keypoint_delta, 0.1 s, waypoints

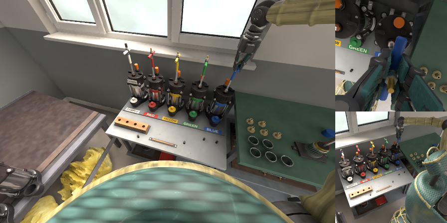R 390 354 622, 0 100 0, 96 0 -29, 12. Base. Camera 821, 0 77 64, 100 0 0

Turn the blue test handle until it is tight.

R500499500484501504515501493 B500500500
